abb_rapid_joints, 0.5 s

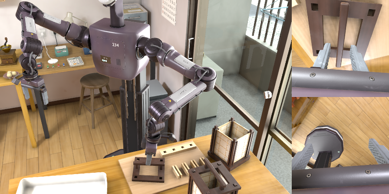R joints -42 134 43 113 -70 25 147, 451 -256 1077, 0 0 -100, 0 -100 0, 110. L joints 46 74 -61 105 -73 -9 46, 416 346 883, 5 -13 -99, 93 37 0, 38. Torso joints 780. Base. Camera 1355 784 1879, -76 -37 -53, -43 90 -1
T_ROB_R: MoveAbsJ [-41.7,133.5,43.1,112.7,-70.1,25.4,147.3], vmax, fine, tool0;
T_ROB_R: g_MoveTo 110.0;
T_ROB_L: MoveAbsJ [45.8,74.1,-60.6,104.5,-73.4,-8.8,46.3], vmax, fine, tool0;
T_ROB_L: g_MoveTo 37.8;
Set_torso [780.3];
Set_base [0.0,0.0,0.0];

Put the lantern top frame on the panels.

T_ROB_R: MoveAbsJ [-41.8,133.5,43.0,112.7,-70.1,25.3,147.3], vmax, fine, tool0;
T_ROB_L: MoveAbsJ [43.5,72.1,-65.1,100.2,-66.1,-10.4,42.5], vmax, fine, tool0;
Set_base [-0.1,0.1,0.0];
